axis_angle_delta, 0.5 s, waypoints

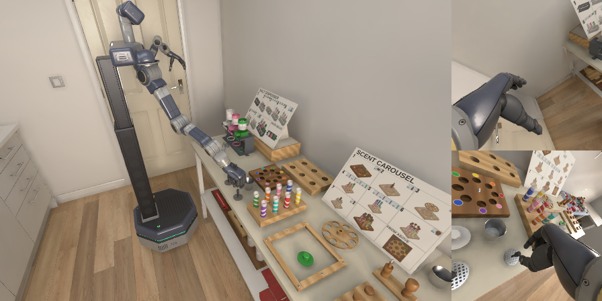R 349 -700 80, 0 0 -100, 70 -71 0, 8, tips 15 31 124, 15 63 125, 7 43 74, -10 41 66, -21 39 59. L 352 367 466, 0 0 -100, -100 0 0, 96, tips 15 12 123, 21 -106 124, 4 -106 125, -13 -107 122, -28 -104 102. Base. Camera -32 -1483 803, 33 79 -51, 91 -40 -4

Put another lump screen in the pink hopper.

right position: 0.1 0.2 0.0; rotation: -0.90 0.32 -0.29 0.2; gripper: 0.8; thumb: 0.0 0.0 0.0; index: 0.0 0.0 0.0; middle: 0.0 0.0 -0.1; ring: 0.0 0.0 0.0; little: 0.0 0.0 0.0
left position: 0.0 0.0 0.0; rotation: -0.98 0.18 0.00 0.1
base: 0.0 0.0 0.0
